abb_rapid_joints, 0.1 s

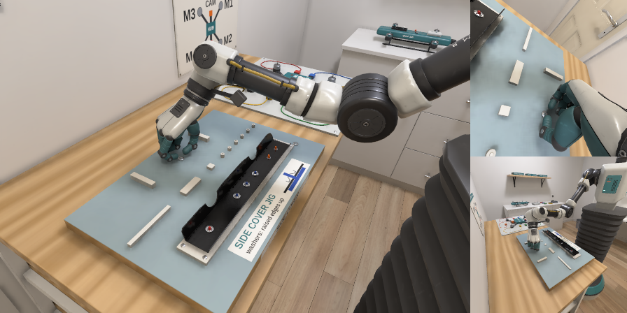R joints 37 11 68 38 -81 -59, 594 -240 31, 6 -4 -100, 58 81 0, 5, tips 18 33 106, 18 62 108, 6 43 74, -10 40 66, -21 39 60. Torso joints 389. Base. Camera 364 276 459, 15 -78 -61, -97 -22 4
MoveAbsJ [36.6,10.6,67.8,38.0,-80.6,-58.9], vmax, fine, tool0;
g_MoveTo 4.7;
Set_thumb [17.6,32.7,106.0];
Set_index [18.3,61.7,107.6];
Set_middle [6.5,43.2,74.2];
Set_ring [-9.5,40.2,66.1];
Set_little [-21.3,39.2,59.5];
Set_torso [388.5];
Set_base [0.0,0.0,0.0];

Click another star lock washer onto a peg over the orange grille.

MoveAbsJ [36.5,10.5,66.2,38.1,-79.1,-60.0], vmax, fine, tool0;
Set_thumb [17.5,33.1,106.2];
Set_index [18.2,60.9,107.8];
Set_middle [5.7,43.4,74.1];
Set_ring [-9.5,40.2,66.2];
Set_little [-21.1,39.2,59.6];
Set_base [0.0,0.2,0.0];
